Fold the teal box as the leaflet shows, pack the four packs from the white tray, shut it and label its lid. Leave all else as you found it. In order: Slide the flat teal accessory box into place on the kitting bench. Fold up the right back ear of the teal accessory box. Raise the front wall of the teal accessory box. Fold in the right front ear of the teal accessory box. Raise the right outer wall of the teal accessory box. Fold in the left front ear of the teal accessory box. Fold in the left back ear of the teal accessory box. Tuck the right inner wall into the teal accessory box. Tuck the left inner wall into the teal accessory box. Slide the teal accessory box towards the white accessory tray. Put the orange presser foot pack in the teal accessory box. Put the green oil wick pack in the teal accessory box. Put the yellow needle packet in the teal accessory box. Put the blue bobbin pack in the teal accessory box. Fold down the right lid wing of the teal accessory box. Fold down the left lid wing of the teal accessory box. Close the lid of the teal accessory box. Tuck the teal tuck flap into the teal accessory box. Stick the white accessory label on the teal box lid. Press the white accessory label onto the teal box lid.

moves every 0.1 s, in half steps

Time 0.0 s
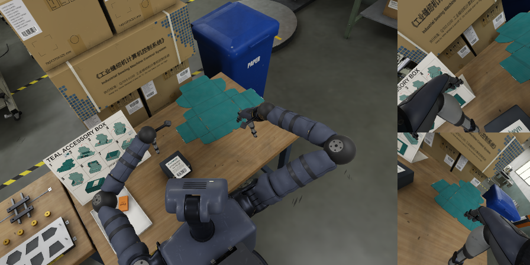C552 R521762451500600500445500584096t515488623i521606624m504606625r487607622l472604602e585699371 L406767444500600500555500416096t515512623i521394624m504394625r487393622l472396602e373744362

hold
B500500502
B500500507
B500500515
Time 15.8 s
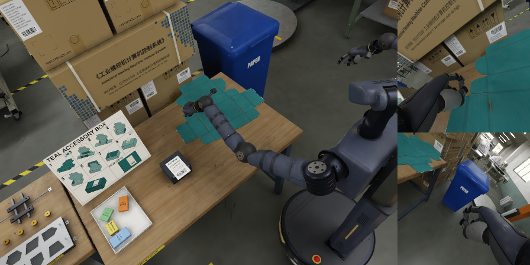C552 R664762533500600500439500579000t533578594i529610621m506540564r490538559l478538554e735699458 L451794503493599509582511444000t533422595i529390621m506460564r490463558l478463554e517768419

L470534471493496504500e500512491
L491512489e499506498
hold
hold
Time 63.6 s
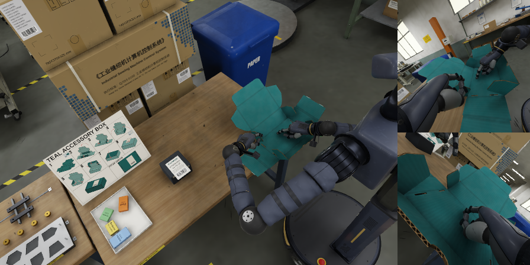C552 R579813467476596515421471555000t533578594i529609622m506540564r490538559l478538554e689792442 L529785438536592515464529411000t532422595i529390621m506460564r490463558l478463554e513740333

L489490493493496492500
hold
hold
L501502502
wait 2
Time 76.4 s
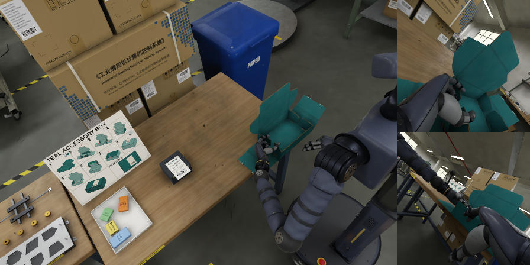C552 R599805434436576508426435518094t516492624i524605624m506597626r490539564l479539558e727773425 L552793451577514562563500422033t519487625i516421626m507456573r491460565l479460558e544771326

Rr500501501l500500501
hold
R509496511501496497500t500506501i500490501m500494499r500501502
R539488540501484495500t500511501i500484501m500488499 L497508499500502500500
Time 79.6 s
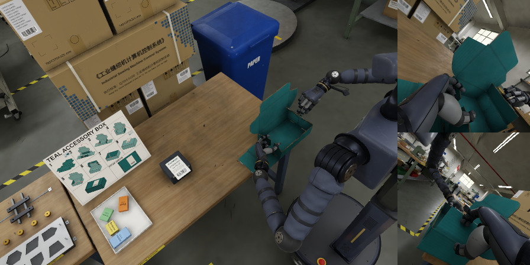C552 R596783483454585474431448449047t515516624i524579625m506578625r490540566l479539560e710750496 L552793450578513561562500421033t520486625i516420626m507456573r491460565l479460558e544771326

R485514490533508481500
R487518494534508483500
R490520494535506485500i499499500e480494514
R491524496536506486500
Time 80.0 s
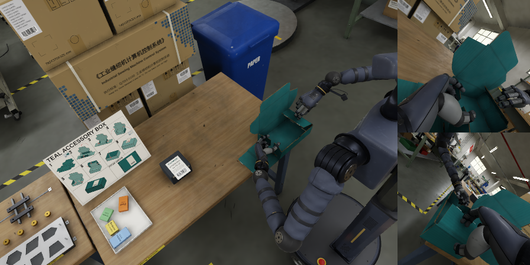C552 R594787482465594499423471443048t515516624i524580625m506578625r490540566l479539560e706746501 L552793450578513561562500421033t520486625i516420626m507456573r491460565l479460558e544772326

R494530497537506488500
R496538500538504490500
R496544500537504493500i500498500
R496546500529502495500i500497500
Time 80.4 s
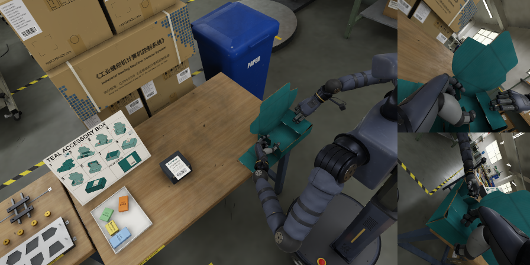C552 R593794482472592526420492440048t515516624i523579625m506578625r490540566l479539560e702749501 L552793450578513561562500421033t520486625i516420626m507456573r491460565l479460558e544772326

R497542499521502497500
R498528501512502498500
R501512502505500497500
R499504503
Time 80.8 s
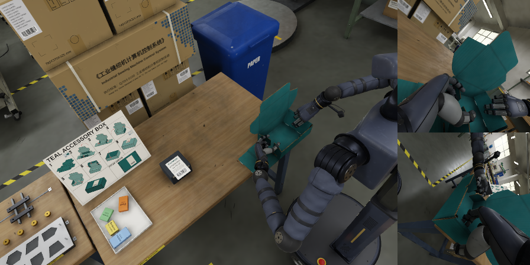C552 R593799482474590535419499441047t515516624i523578625m506578625r490540566l479539560e701753499 L552793450578513561562500421033t520486625i516420626m507456573r491460565l479460558e544772326

hold
R497502502t500505500i500499500m500495500
R488504495501500502500i501500500
R483504491i500501500m500495500
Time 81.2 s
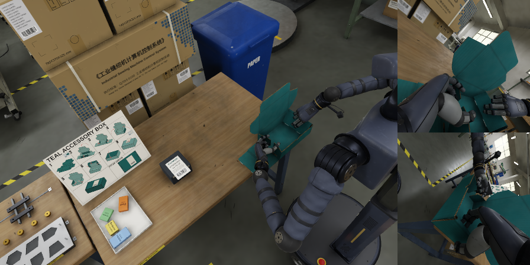C552 R591800481473590535420499441041t515520624i524578625m506574625r490540566l479539560e700754499 L552793450578513561562500421033t520486625i516420626m507456573r491460565l479460558e544772326

Rt500504500m500499500
R499502503
R503502505t500506499i500496500m500496499r500500499
R506502506r500500498l500500498
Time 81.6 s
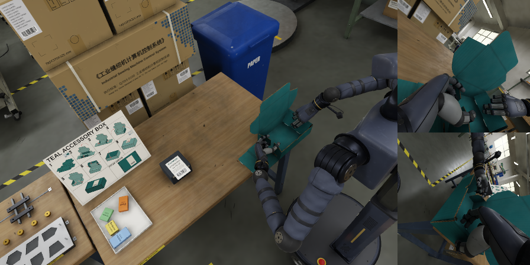C552 R591800481473589535420499441038t515523624i524578625m506573625r490540566l479539560e699755498 L552793450578513561562500421033t520486625i516420626m507456573r491460565l479460558e544772326

R506500506t500505499i500495500m500494499
R505500504m500495499r500500498
R506500506t500503500i500496500m500495499
R506502506t500503500
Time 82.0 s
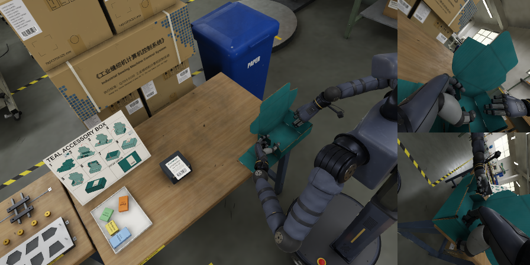C552 R592800482473590535420499441031t515527623i524575626m506571625r490540564l478539558e700754498 L552793450578513561562500421033t519486625i516420626m507456573r491460565l479460558e544772326

R506502506m500495499l501500499
R506500506t500503500i500496499m500494499e506490503
R505500504e505490504
Ri499496500m500494499
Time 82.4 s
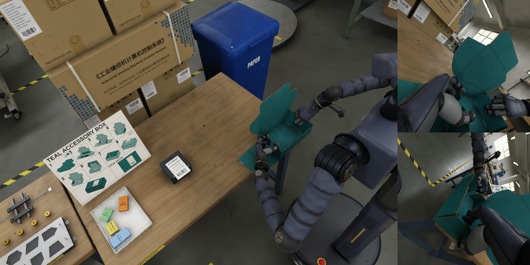C552 R593800482473590535420499441025t516530623i524572625m506569625r490540563l479539557e701753499 L552793450578513561562500421033t520486625i516420626m507456573r491460565l479460558e544772326

R502502503t500502500
Ri500497500m500494499
Rt500503499i500496499m500493498
R500500500t500505499i500495499m500492498r500500499 L500500500500500500500
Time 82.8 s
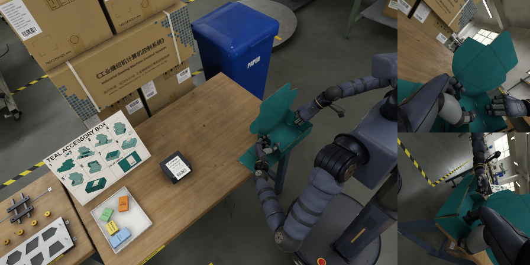C552 R593800483473590535420499441021t516532623i524570625m506567626r490540563l479539557e701753499 L552793450578513561562500421033t519486625i516420626m507456573r491460565l479460558e544772326

Rt500505499i500495499l500501499
Rt500506499m500493498 L498502501
Rt500508498i500496500m500493498r499501499
Rt501510497i499495499m500492497
R499500503t501511497i499495499m499491497l500500499 L499506498
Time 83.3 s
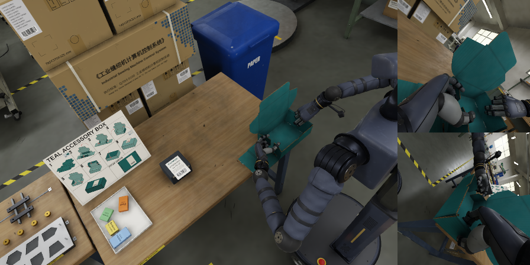C552 R593800482473590535420499441017t516533623i524567625m507565625r490541562l479540556e701753499 L552792451578513561562500421034t518487625i516419626m507456573r491460565l479460558e544771326

R500500504499500498500t501513496i499494499m499491497r500500499 L499510498
R503500505494500506500t501514496m499490497r500500498l500500499 L499512498498500501500
R506498506487500517500t501515495i499493498m500489496l500500499
R507496505481500527500t501516495i499492498m500488496
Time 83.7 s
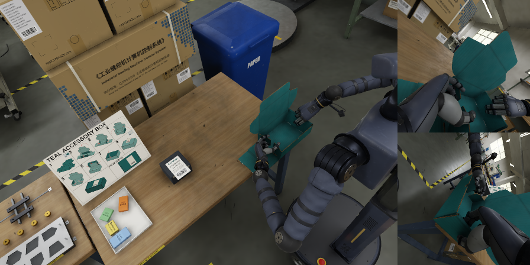C552 R594800483468590531420492441016t515535623i523567625m506565626r490541560l478540555e705751498 L552793450578513561562500421034t519486625i516420626m507456573r491460565l479460558e544772326

R507496505478500531500t502516494i499491497m500486494r500501499
R505496504479500528500t502517494i499491498m499485494
R505496504482500524500t502517493i499490497m498484493
R505494504483500523500t503518493m498483493 L497510499
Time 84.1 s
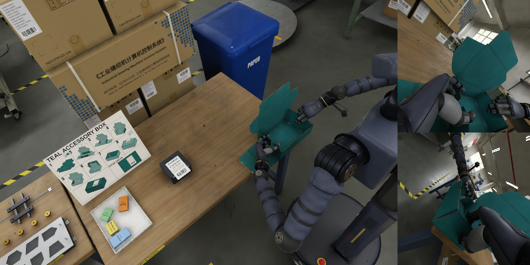C552 R594799483451585517424468443014t515536623i523565625m507565627r490542560l478540554e712747497 L552793450578513561562500421034t519487625i516420626m507456573r491460565l479460558e544772326

R501496506489502518500t504519492i499490497m499482492l501500499
hold
Rt505520492i499489497m499480491
R498498501498500501500
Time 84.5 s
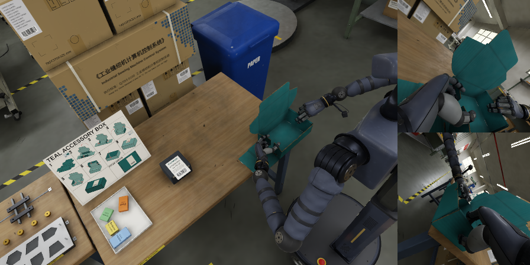C552 R594799484445582514427460445014t514537622i524565625m508566627r490542559l479540554e713745497 L552793450578513561562500421033t520486625i517420626m507456573r491460565l479460558e544772326

Rt505522491i498488496m498479490r500500499
Rt505523490m498479489l500501499
hold
R500498500t503513495i499493498m498488495
R500498500499502498500t499500500i501500500m499500500r500500501l500499501
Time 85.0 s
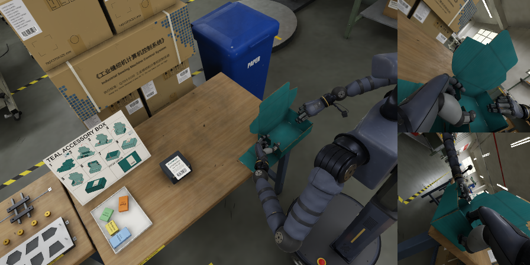C552 R594799484445582513427459446014t515537622i524565625m509566627r490542558l478541553e713745497 L552793450578513561562500421033t520486625i517420626m507456573r491460565l479460558e544772326

R500498496503502494500t500498500i500502500m499502500
R497498495508500486500t500498500i500502500m500502500e488494511
R494500494512500481500
R493502495517500477500
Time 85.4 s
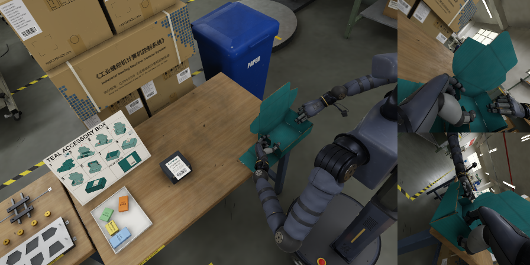C552 R594798483452586519423469444021t515533623i524569625m508569628r490542559l478540554e711745498 L552793450578513561562500421033t520486625i517420626m507456573r491460565l479460558e544772326

R491504496519500473500
R491504496522502469500m500499499
R491504496522502469500
R492504498518500478500t501503499i499498499
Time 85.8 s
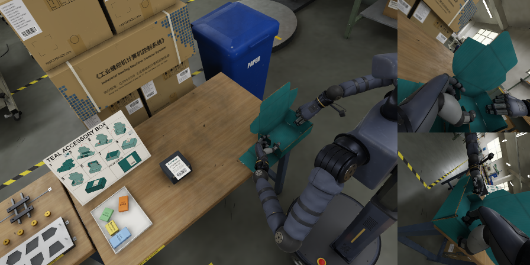C552 R593799482471590533419495442022t514531623i525569625m508568627r490542559l478540554e703751499 L552793450578513561562500421033t520486625i517420626m507456573r491460565l479460558e544772326

hold
R498502501501500497500t500505499i500498500
Rt501501500i500498500m498495498r500499506l501499505
Rt501506499i499495499m498492497r500499504l501500504
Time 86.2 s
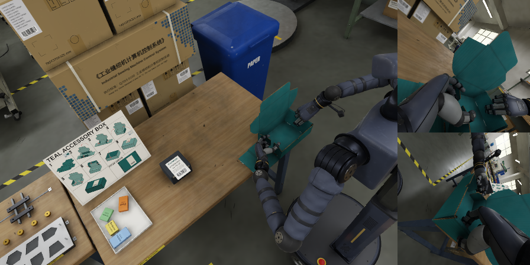C552 R593799483475590536419501442022t515531623i524569625m508568626r490541561l478539555e700752500 L552793450578513561562500421033t520486625i517420626m507456573r491460565l479460558e544772326

Rt502511497i499493498m498491496r499500500l501501500
Rm499494498r500500497l501500497
Rt501510497i500497499m500497499l500500498
R497502499t501515495i499495499m500495498r500501497l500500498
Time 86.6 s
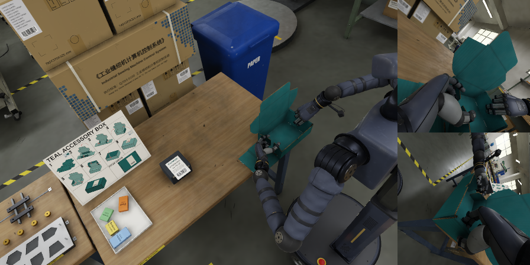C552 R593799483475590536419501442017t515533623i524565624m506563624r490541561l479540555e700752500 L552793450578513561562500421033t520486625i517420626m507456573r491460565l479460558e544772326

R497506499t503528488i498488497m500488495l500501498
R496508498t505537480i498483494m499483492r500501497
R497508499t505537480l500501498
R501508502t505538480i498483494m499482492r500501498
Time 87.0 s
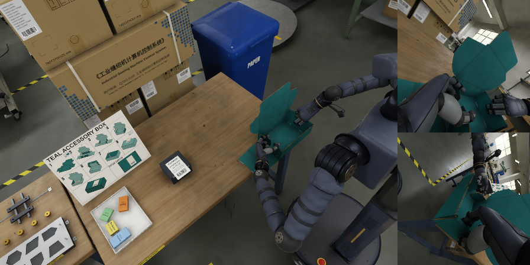C552 R593800483474590536419500442014t514534623i523563624m506563624r490542558l478541552e700752500 L552793450578514561562500421033t520486625i516420626m507456573r491460565l479460558e544772326

Rl500501498
hold
Rr500501499
hold
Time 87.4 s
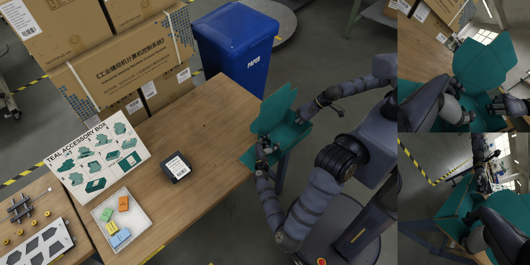C552 R593799483474590536419500442014t514534623i523563624m506562624r490543556l478542551e701752500 L552793450578513561562500421033t520486625i516420626m507456573r491460565l479460558e544772326

hold
R501508502498500501500
R505506504489500513500
R506504506481500523500e542478492
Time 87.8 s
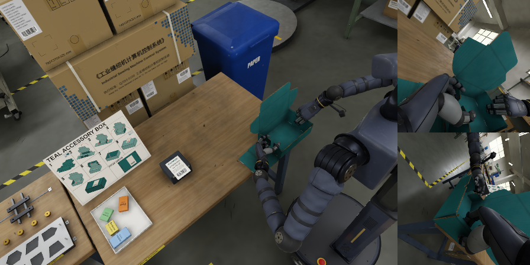C552 R594800483468590531419491442011t514536622i523563624m506562624r490543556l478542551e704751499 L552793450578513561562500421033t520486625i516420626m507456573r491460565l479460558e544772326

R505502504478500526500
R504500502479498528500
R503498501481500527500t505531483i498485494m499482492
R501496502483500523500t505530484i498484494m499479491
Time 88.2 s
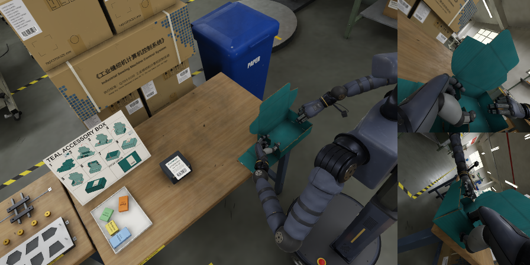C552 R595799483451585517424467445003t513542620i523559623m506562625r490543556l478542551e711746498 L552793450578513561562500421034t520487625i516420626m507456573r491460565l479460558e544772326

R500498504488500519500
R500498507m500478489
Rm504476486
hold
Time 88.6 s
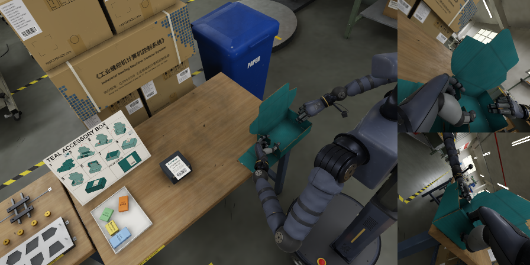C552 R594799484446583514426460446002t512543620i524558624m508562626r490543556l478542551e712743499 L552793450578513561562500421034t520486625i516420626m507456573r491460565l479460558e544772326

Ri496484493m497478488
R501500497501500497500t507524488i497487494m498482491
R498500497507500489500t506517493i497491496m499485493
R495500496511500482500t506513495i498493497m500487494
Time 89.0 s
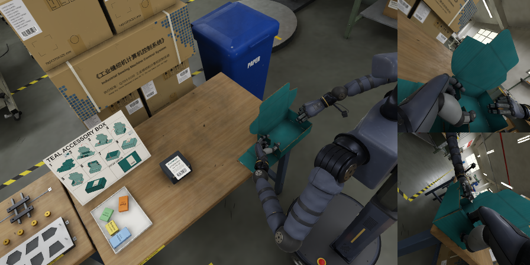C552 R594799483450585517424467444003t512542621i523559624m506561626r490543556l478542551e712743499 L552793450578513561562500421034t520486625i516420626m507456573r491460565l479460558e544772326

R494500497514500480500t506511496i498494498m500488495
R495504496518500476500t505510496i499496498m500489495
R494506497521502472500t504510497i500497499m499491496
R494510497521502472500t503509497m499493496
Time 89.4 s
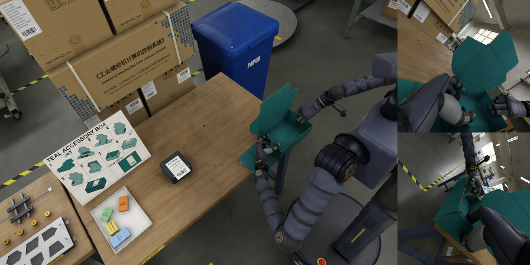C552 R594800483466589530419489442005t513539622i523559624m506559625r490543556l478542551e707748499 L552793450578513561562500421034t520486625i516420626m507456573r491460565l479460558e544772326

R494516497517500474500t503509497i500498499m499494497
R496522498513500479500
R497528499508500486500t503509497i500499500m500496499e475510505
R499532498
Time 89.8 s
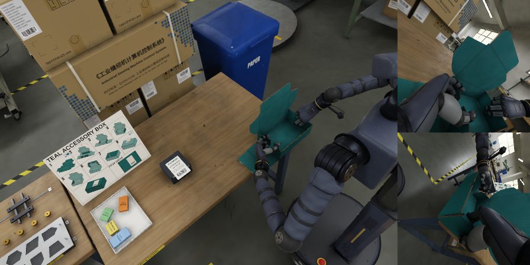C552 R594802483477589538419504442005t513538623i523559624m506558624r490544555l478542551e700752500 L552793450578513561562500421033t520486625i516420626m507456573r491460565l479460558e544772326

R499536498m500497499
R501544497t503509497m500495498
R502552499
R503560498
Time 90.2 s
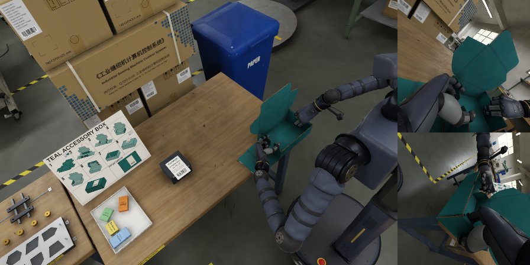C552 R592803483475588539419503442007t514534624i523558624m506555623r490543552l478542551e699753499 L553793450578514561562500421033t520486625i516419626m507456573r491460565l479460558e544772326

R506566499
Re503524485
R497504506500500500500r500501504e500500500 L497504506
R497504506e499496503
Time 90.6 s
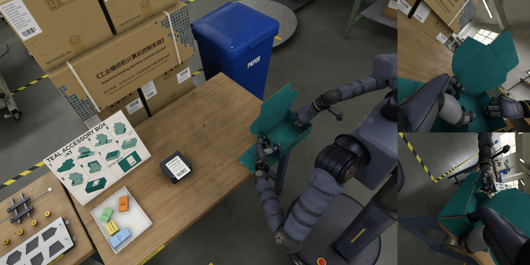C552 R592803483475588541419504442007t515534624i523558624m507555623r490543554l478542551e698754499 L552793450578513561562500421034t519487625i516419626m507456573r491460565l479460558e544772326

Rt502515496i500499500m499498500e501500497
Rt501513496m499496498
R499510498497500499500i500499500
Rm500495498
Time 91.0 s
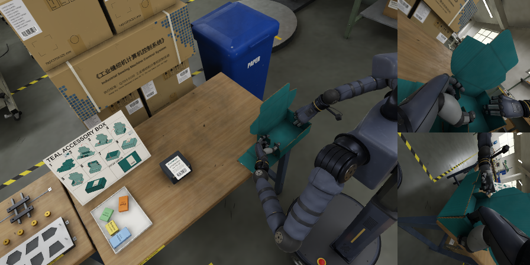C552 R591803483475588541419504442006t515534624i523557624m506555623r490544554l478542551e698754499 L552793450578514561562500421035t518487625i515419626m507456573r491460565l479460558e544771326

hold
hold
R508504498495498499500
R516500496492498498500
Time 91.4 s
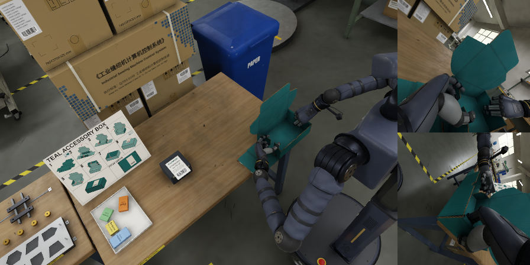C552 R592803483475589539419503441006t514535624i523557624m506556624r490544555l478542551e699753499 L552793451578513561562500421034t518487625i516419626m507456573r491460565l479460558e544771326

R514500497t501513496i500499499m500494497
Ri500498499
R503500501497500499500m499492496
hold
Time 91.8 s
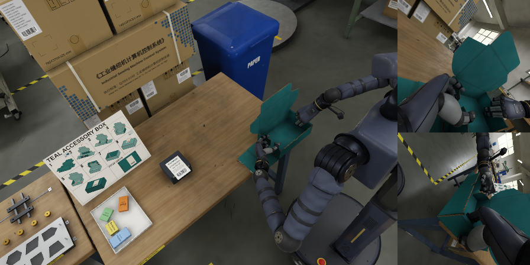C552 R594803483476590537419503441005t515536624i523557623m506556624r490544555l478542551e700752499 L552793451578513561562500421034t518487625i516420626m507456573r491460565l479460558e544771326

hold
hold
Rt500509498m500494497 L500504500499500498500
Rt500503499i500499500m500498499 L500502500
Rt500499500i500501500m500501500 L500502500499500498500
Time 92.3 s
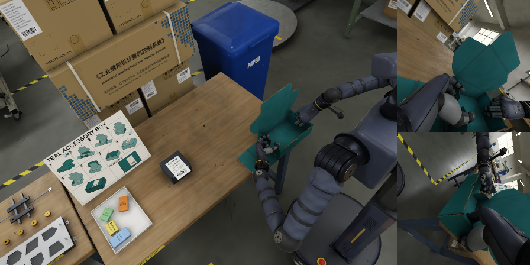C552 R594803483476590537419503441006t515535624i523557624m506557625r490544555l478542551e700752499 L553793451578513561562499421034t517487625i515420626m507456573r491460565l479460558e544771326

Rt500498500i500502500m500502500 L500500500
R498492501496500505500t500497500i500504500m500503500 L496480498
R497478502493502508500t500496500i500505500m500504500 L491462492
R498464501493502508500t500494500i500507501m500508500r500498504l501498504 L477466476t499502500i500499500m500500501r500500501l500500501
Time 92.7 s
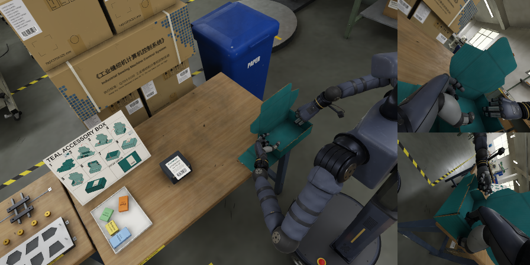C552 R593800483473590535419498442015t515531624i523562624m506561625r490543556l478542551e701751499 L551788449578513561562498421036t515488625i515418626m507456573r491460565l479460558e541768324

R500454500495502507500t500495500l500499503 L465480458
R498444501497502506500r500498507l501498506 L459490448
R497442499495502503500t500498500i501502501m500502501r500499504e499474514 L462496450l500501501
R495458499487502498500r500500504l501499504 L478498469
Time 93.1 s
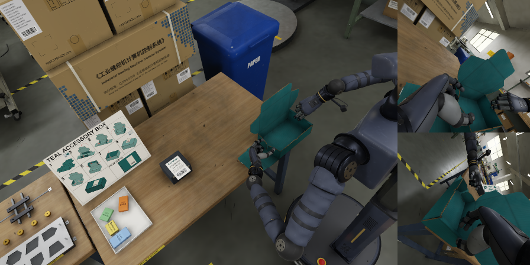C552 R593788483470590531418492443024t514527624i524567625m506567625r490541563l479539557e703747501 L543786439578513561562499421038t515489625i515418626m507456574r491460566l479461559e543763317

R489480497477504492500r500500502 L492500491
R480494493471508486500r500500502l500500502
R472498488468508484500r500500502
R470500485468508484500 L500500500
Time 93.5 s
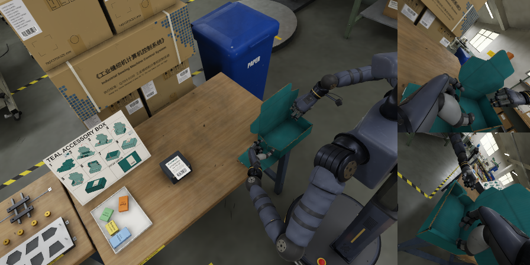C552 R589787480481597512414489450025t514527624i524567625m506567625r490541565l478539560e696747504 L543786439578513561562499421038t515489625i515418626m507456574r491460566l478461560e543763316

R467504482469508486500r500499501
R462514478474506487500
R459530473481504490500e446522498
R458558471e453530490
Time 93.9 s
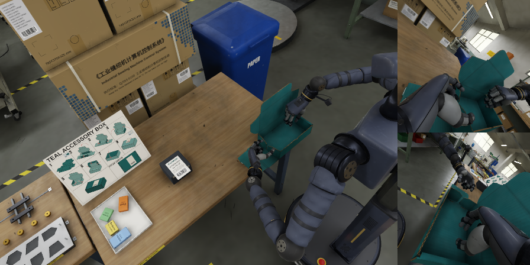C552 R581792474490599495411489455025t514527624i524567625m506567625r490540566l478539560e685751504 L543786439578513561562499421038t515489625i515418626m507456574r491460566l478461560e543763316

R464576472
R480554481
R494520494
hold
